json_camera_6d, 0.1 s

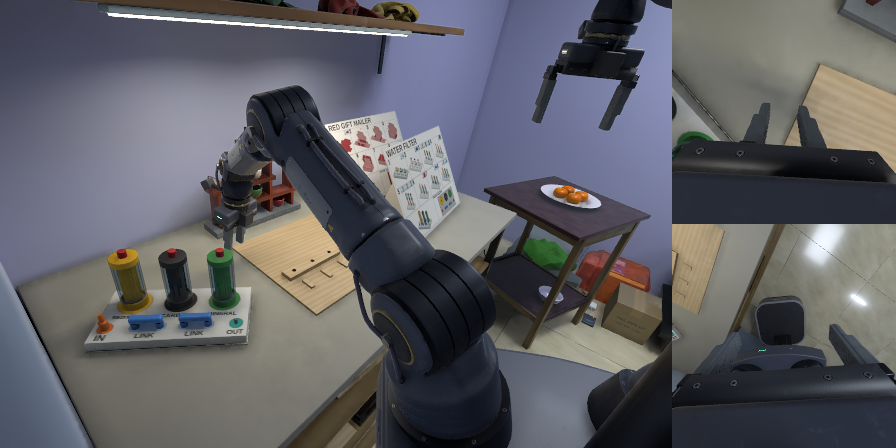R 432 -192 632, -8 86 50, 99 13 -6, 110. L -271 48 921, -20 81 55, 47 -41 78, 33. Base. Camera 603, 8 -86 -50
{"right": {"position": [0.432, -0.192, 0.632], "rotation": [0.119, -0.491, 0.863, 0.990, 0.130, -0.062], "gripper": 0.110}, "left": {"position": [-0.271, 0.048, 0.921], "rotation": [-0.861, -0.415, 0.295, 0.466, -0.413, 0.782], "gripper": 0.033}, "base": [0.000, 0.000, 0.000]}

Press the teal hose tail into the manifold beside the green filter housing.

{"right": {"position": [0.432, -0.191, 0.631], "rotation": [0.119, -0.491, 0.863, 0.990, 0.130, -0.062], "gripper": 0.110}, "left": {"position": [-0.272, 0.048, 0.920], "rotation": [-0.861, -0.415, 0.294, 0.466, -0.412, 0.783], "gripper": 0.033}, "base": [0.014, -0.010, 0.000]}
